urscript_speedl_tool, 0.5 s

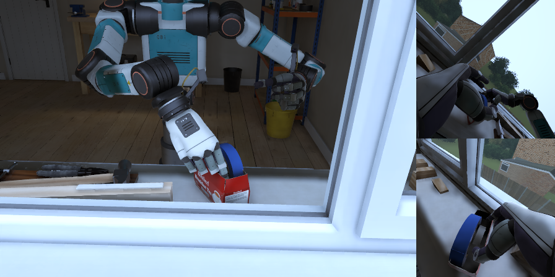R 24 341 606, 34 90 27, 43 10 -90, 42, tips 15 6 122, 15 92 122, 7 36 86, -8 30 74, -18 31 65. L 145 217 767, -90 0 -44, -44 0 90, 55, tips 15 -13 122, 24 -83 123, 6 -82 123, -9 -31 78, -19 -32 70. Camera 419, 1 41 91, 100 -2 0

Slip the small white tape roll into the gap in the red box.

speedl(in_tool([0.012, -0.077, -0.143, 0.00, 0.00, 0.00]), a=5) # right
rq_move(80) # right
set_thumb([0.000, -0.032, 0.000]) # right
set_index([0.002, 0.018, -0.005]) # right
set_middle([0.000, -0.004, -0.007]) # right
set_ring([0.000, 0.001, 0.003]) # right
set_little([-0.001, 0.002, 0.007]) # right
speedl(in_tool([0.000, 0.000, 0.000, 0.00, 0.00, 0.00]), a=5) # left
rq_move(105) # left
set_thumb([0.000, 0.000, 0.000]) # left
set_index([0.000, 0.000, 0.000]) # left
set_middle([0.000, 0.000, 0.000]) # left
set_ring([0.000, 0.000, 0.000]) # left
set_little([0.000, 0.000, 0.000]) # left
